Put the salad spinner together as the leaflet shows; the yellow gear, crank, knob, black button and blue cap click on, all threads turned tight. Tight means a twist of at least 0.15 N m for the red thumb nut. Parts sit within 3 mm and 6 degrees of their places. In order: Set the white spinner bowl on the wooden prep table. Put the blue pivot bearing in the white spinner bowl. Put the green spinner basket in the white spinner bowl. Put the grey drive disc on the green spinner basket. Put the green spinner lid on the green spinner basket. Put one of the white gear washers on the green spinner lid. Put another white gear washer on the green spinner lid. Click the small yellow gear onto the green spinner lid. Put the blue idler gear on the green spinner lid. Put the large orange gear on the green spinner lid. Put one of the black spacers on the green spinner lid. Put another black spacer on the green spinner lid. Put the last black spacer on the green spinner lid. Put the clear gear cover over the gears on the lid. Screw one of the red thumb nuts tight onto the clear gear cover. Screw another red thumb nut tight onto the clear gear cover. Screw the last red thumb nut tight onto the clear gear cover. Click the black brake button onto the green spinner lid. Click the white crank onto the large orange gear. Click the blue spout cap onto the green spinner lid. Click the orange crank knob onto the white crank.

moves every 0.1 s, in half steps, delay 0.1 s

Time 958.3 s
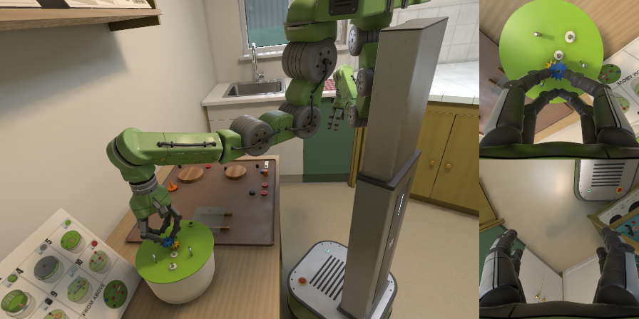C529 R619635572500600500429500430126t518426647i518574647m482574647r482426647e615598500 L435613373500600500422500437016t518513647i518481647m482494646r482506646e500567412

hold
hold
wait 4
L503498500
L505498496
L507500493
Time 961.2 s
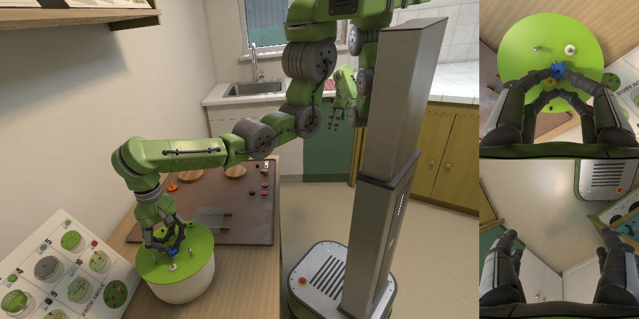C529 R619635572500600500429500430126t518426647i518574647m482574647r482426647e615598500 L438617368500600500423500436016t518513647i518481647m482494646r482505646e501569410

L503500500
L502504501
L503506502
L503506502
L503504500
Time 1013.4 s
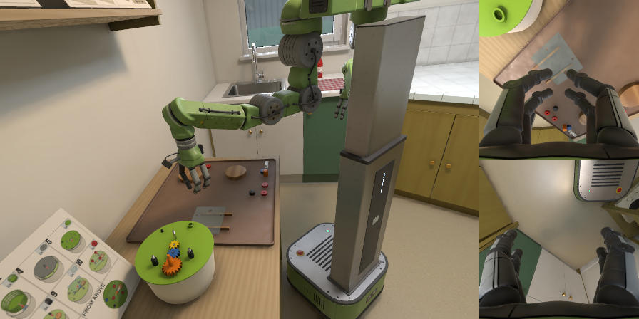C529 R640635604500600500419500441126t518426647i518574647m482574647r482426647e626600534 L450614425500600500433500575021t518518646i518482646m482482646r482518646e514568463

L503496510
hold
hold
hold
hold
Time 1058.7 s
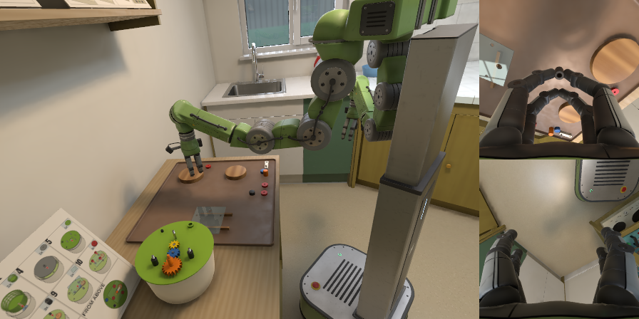C529 R635648564500600500428500430126t518426647i518574647m482574647r482426647e630612492 L439627471499600501460499592009t518512647i518487646m482494646r482506646e510586447

L500470394498444499500
L499470396498444499500
L500472397498444499500
L500472397498444499500
L500474397498444499500
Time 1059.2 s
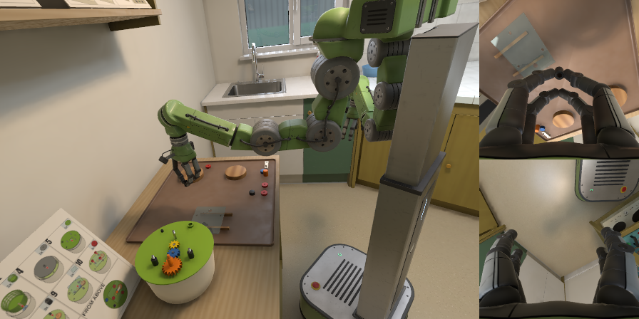C529 R635648564500600500428500430126t518426647i518574647m482574647r482426647e630612492 L439619444500600500421499561009t518512647i518487646m482494646r482506646e512581436

L499474396498444499500
L499476396500444500500
L500476397500446500500
L500478397498446499500
L500478397497446500500
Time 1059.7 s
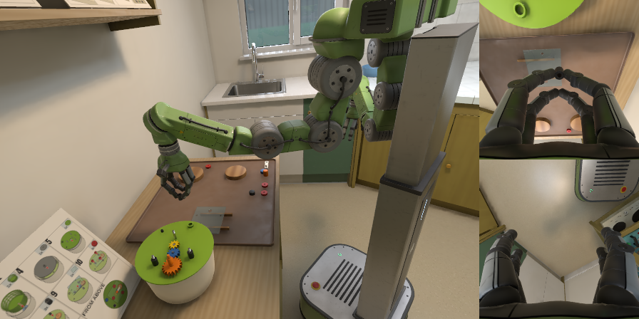C529 R634648563500600500428500430126t518426647i518574647m482574647r482426647e630612492 L439614417500600501401500516009t518512647i518487646m482494646r482506646e510578425

L500484404497452500500
L502488415500462500500
L501492427500478500500
L503496438
L503502458
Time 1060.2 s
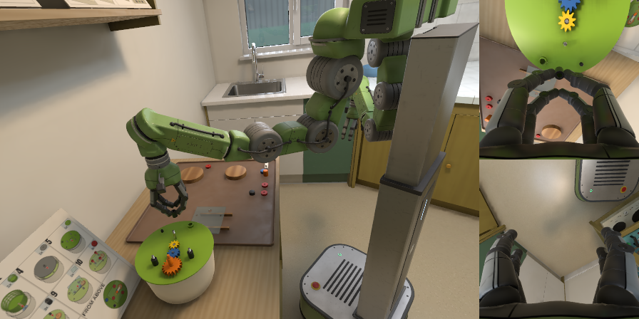C529 R634648563500600500428500430126t518426647i518574647m482574647r482426647e630612492 L438610394501600501402501478009t518512647i518487646m482494646r482506646e507575415

L504504478
L503504492
hold
hold
hold
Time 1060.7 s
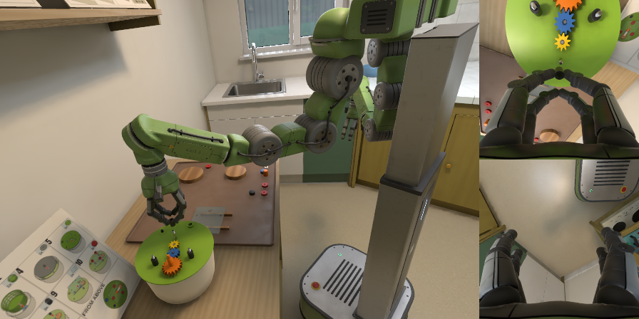C529 R634648563500600500428500430126t518426647i518574647m482574647r482426647e630612492 L438611387500600500402500478009t518512647i518487646m482494646r482506646e506575412

L503498500
hold
L504496501
hold
hold
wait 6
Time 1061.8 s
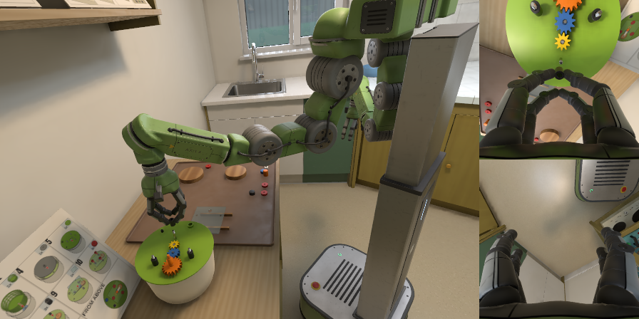C529 R634648563500600500428500430126t518426647i518574647m482574647r482426647e630612492 L438611388500600500402500478009t518512647i518487646m482494646r482506646e506575412

hold
L503498500
L502500494
L503500490
L503500490
L504500491e502498497
L503502492e504496498
L504502495499500502500e504496501
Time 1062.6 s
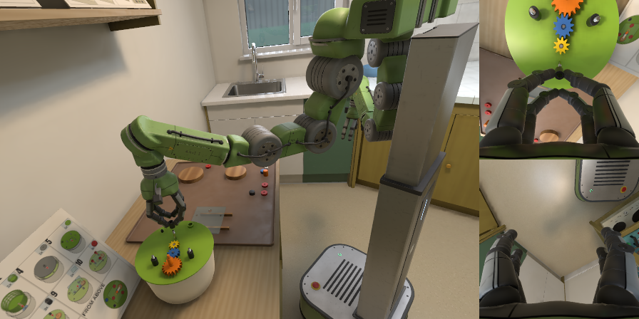C529 R634648563500600500428500430126t518426647i518574647m482574647r482426647e630612492 L438612386500600500402500478009t518512647i518487646m482494646r482506646e506575411

L503504500e504500501
L503506500e504502501
L503508500e503504500
L503510500e503502500
L503510500e504502501
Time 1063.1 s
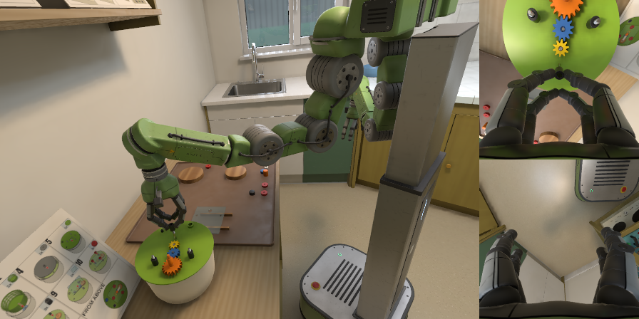C529 R634648563500600500428500430126t518426647i518574647m482574647r482426647e630612492 L438613385500600500402500478009t518512647i518487646m482494646r482506646e507575411

L503508502e504502501
L504508501e502504501
L502508501
L503508500t500494497i500512495
L503508500
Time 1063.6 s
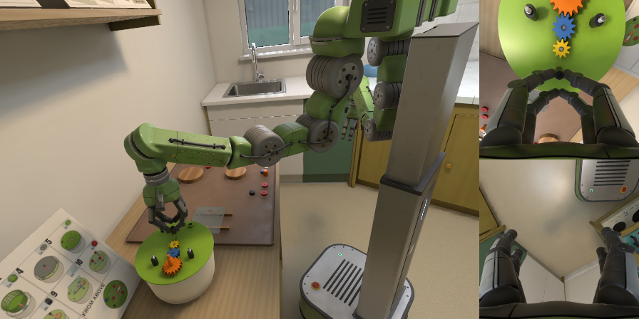C529 R634648563500600500428500430126t518426647i518574647m482574647r482426647e630612492 L438616385500600500402500478009t518512647i518487646m482494646r482506646e507576411

L503508500
L503508500
L503508500
L504508501
L504508501
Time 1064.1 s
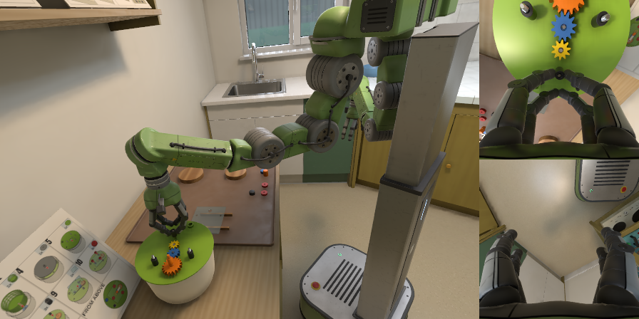C529 R634648563500600500428500430126t518426647i518574647m482574647r482426647e630612492 L438619385500600500402500478009t518513646i518488646m482494646r482506646e508577411

L502510501
L502510501
L503508500
hold
L503500500
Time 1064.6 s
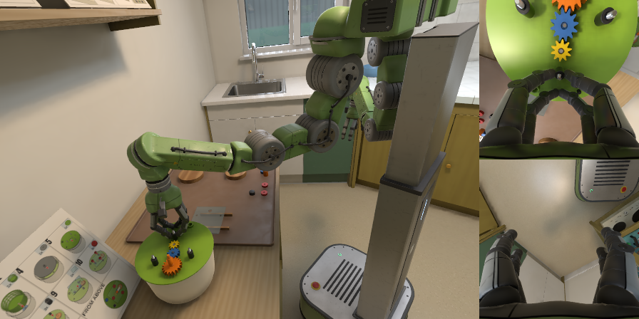C529 R634648563500600500428500430126t518426647i518574647m482574647r482426647e630612492 L438622385500600500402500478009t518513646i518488646m482494646r482506646e508579411

hold
hold
Lt500495498i500508497m500506497r500494497
Lt500498499i500503499m500502499r500498499
Lt500501500i500499500m500499500r500501500
Lt500501500i500499500m500499500r500501500
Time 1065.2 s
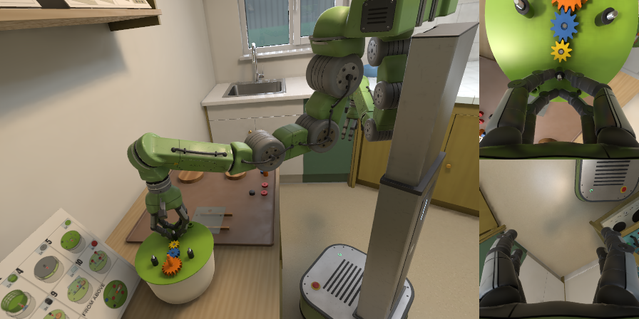C529 R634648563500600500428500430126t518426647i518574647m482574647r482426647e630612492 L438622385500600499402500478010t518513646i518488646m482494646r482506646e508579411

Lt500502500i500498500m500498500r500502500
Lt500502500i500498500m500498500r500502500
Lt500505500i500495500m500494500r500506500
Lt500503500i500497500m500491500r500509500
Lt500501500
Lm500495501r500505501
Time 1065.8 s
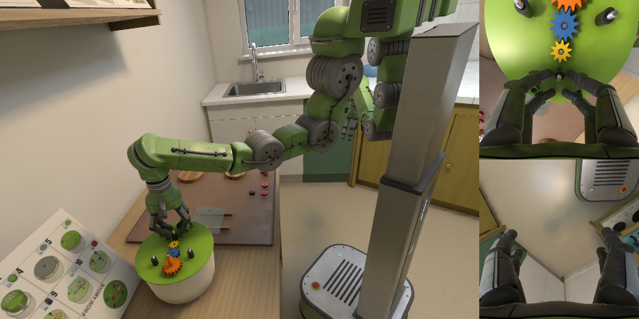C529 R634648563500600500428500430126t518426647i518574647m482574647r482426647e630612492 L438622385500600500402500478020t518519646i518482646m482486646r482514646e508580411

L504496501
L504484501
L503468502t500503500i500497500m500497500r500504500
L504450508500496500500t500508500i500491500m500491500r500509500
L508444516501486498500t500513500i500486500m500486500r500514500
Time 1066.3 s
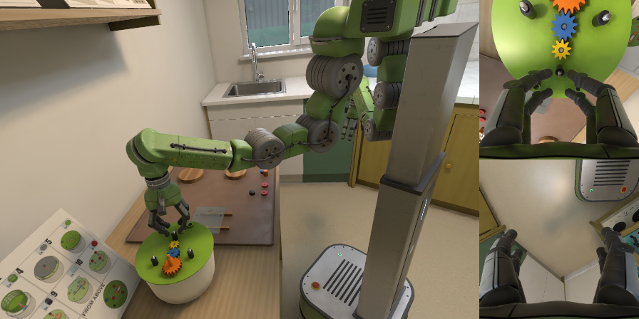C529 R634647563500600500428500430126t518426647i518574647m482574647r482426647e630612492 L438618385500600500402500478023t518520646i518481646m482481647r482519647e508578411

L515454528501462498500t500516500i500483500m500483500r500517500
L518474540500436500500t500517500i500482500m500482500r500518500
L519490548500420500500t500518500i500481500m500481500r500518500
L521498552501416498500t500518500i500481500m500481500r500519500
L520502554501416498500t500518500i500481500m500481500r500519500
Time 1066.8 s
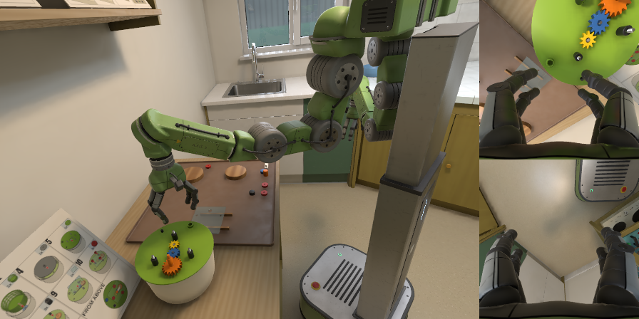C529 R634648563500600500428500430126t518426647i518574647m482574647r482426647e630612492 L442610394500600500424499435074t518546647i518455647m482455647r482544647e510575415

L521506552501416498500t500515500i500482500m500482499r500518499
L520508551500416500500t500516500i500482500m500482499r500518499
L521512550502416501500t500514500i500485499m500485499r500515499
L522518548502416501500
L521522547501416498500t500504500i500497500
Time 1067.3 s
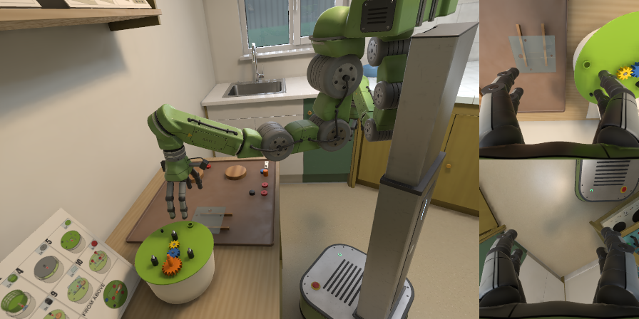C529 R634648563500600500428500430126t518426647i518574647m482574647r482426647e630612492 L446613408499600500490500401126t518572647i518427646m482427646r482572646e516578422

L517524544501416498500
L517528544501416498500
L518534540502416501500
L516538536502416501500
L514542532500416500500
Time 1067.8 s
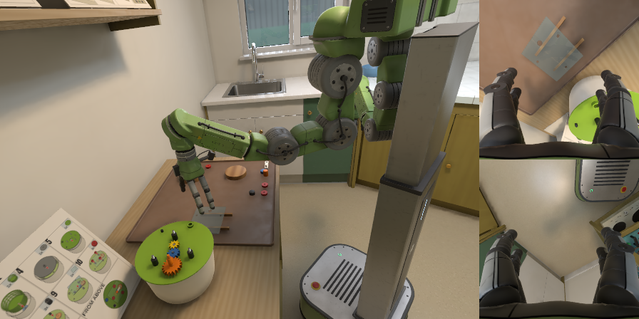C529 R634648564500600500428500430126t518426647i518574647m482574647r482426647e630612492 L450621419499600500561500421126t518574647i518426647m482426646r482574646e521585427

L513544527500416500500
L510542520500422500500
L508540513502434501500
L506540509502452501500
L504538505502470501500
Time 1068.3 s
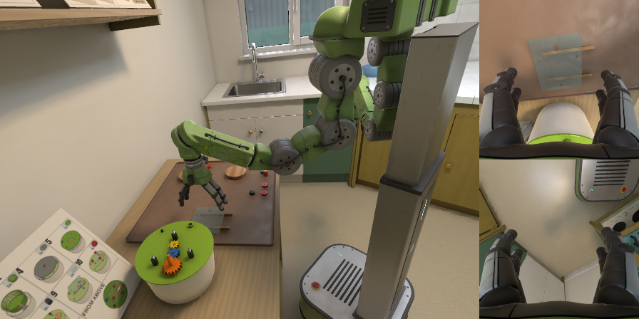C529 R634648564500600500428500430126t518426647i518574647m482574647r482426647e630612492 L452632425500600499597500476126t518574647i518426647m482426646r482574646e524596429

L503530502500486500500
L502520501
L502510501
L503502500
hold
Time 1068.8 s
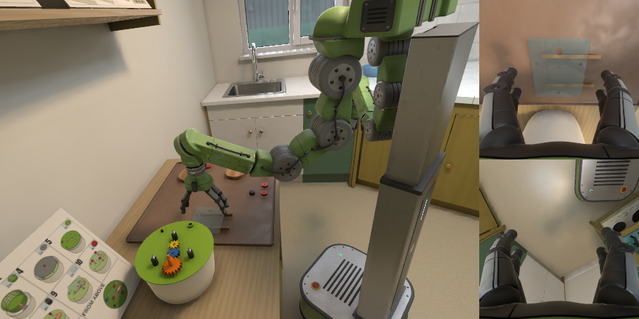C529 R634648564500600500428500430126t518426647i518574647m482574647r482426647e630612492 L452638426500600499599500485126t518574647i518426647m482426646r482574646e524603430

hold
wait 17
L501508498500498500500
L501520498
L501532498502498501500e506514499
L498540499502498501500
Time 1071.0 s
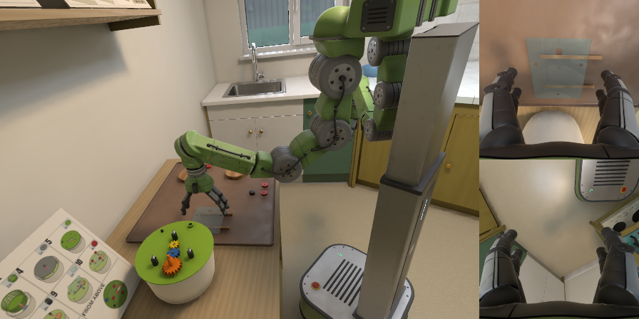C529 R635648564500600500428500430126t518426647i518574647m482574647r482426647e630612492 L453640426500600499599500486126t518574647i518426647m482426646r482574646e525604430

L500542500
L500534500
L503524500
L503514500
L504506498
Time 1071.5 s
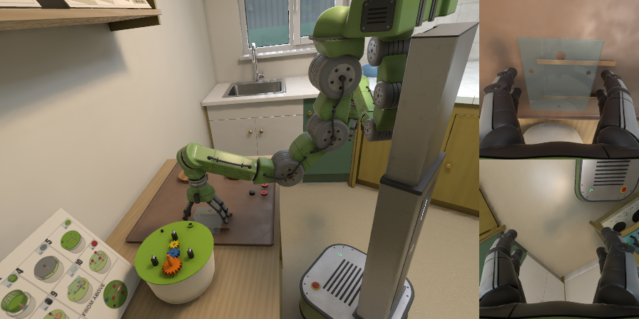C529 R634648564500600500428500430126t518426647i518574647m482574647r482426647e630612492 L452650426500600500599500487126t518574647i518426647m482426646r482574646e526608429

hold
L503500500
Lt500497500i500503500m500504501r500496501
Lt500495500i500505500m500506501r500494501
Lr500494500
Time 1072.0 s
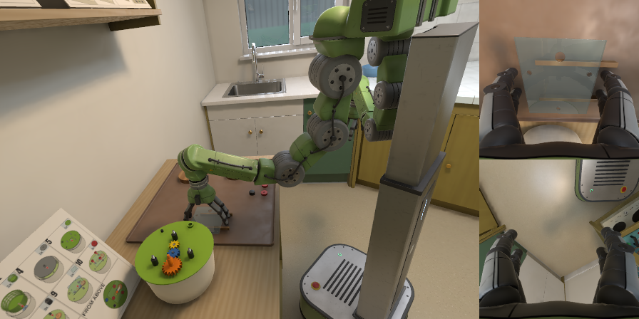C529 R635648564500600500428500430126t518426647i518574647m482574647r482426647e630612492 L452651426500600500599500487126t518572647i518428647m482428647r482572647e527608429

Lt500496500i500504500m500504500r500496500
Li500504500m500503500r500496500
Lt500497500i500504500m500503500r500496500
Lt500497500i500504500m500503500r500496500
Li500504500m500503500r500501500
Lt500497500i500499500m500498500
Li500505501m500504501r500493501
Lt500492502i500514503m500514503r500484503
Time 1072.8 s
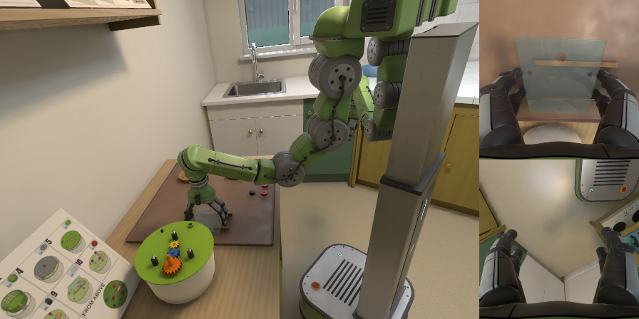C529 R634648564500600500428500430126t518426647i518574647m482574647r482426647e630612492 L452651426500600500599500487114t518565647i518435647m482435647r482566647e527608429

Lt500487503i500525503m500524503r500476503
Lt500486502i500525502r500477502
hold
Li500523502r500476502
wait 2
L501486498
L501474498500502500500
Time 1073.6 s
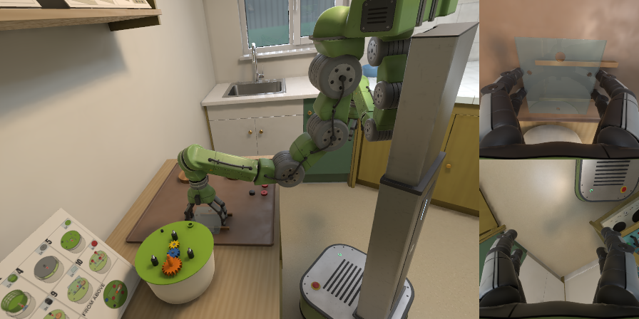C529 R634648564500600500428500430126t518426647i518574647m482574647r482426647e630612492 L452651426500600500599500487110t518564647i518437647m482437648r482563647e527608429

L500460500500510500500
L498450499500522500500
L494440498500540500500
L490438497500556500500
L482434494500566500500
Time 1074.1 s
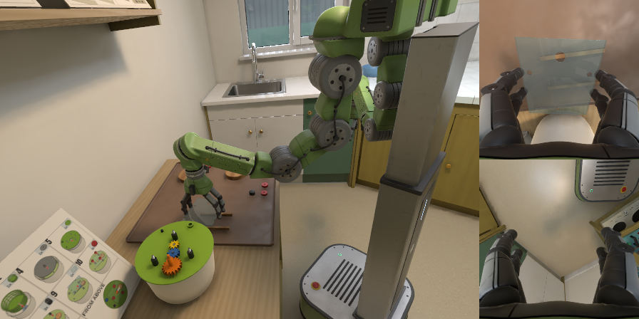C529 R634648564500600500428500430126t518426647i518574647m482574647r482426647e630612492 L451639425500600500594500466110t518564647i518437647m482437648r482563647e524603429

L476434492498570499500
L471436486498572499500
L467440481500572500500
L464444474500572500500
L465446467500572500500
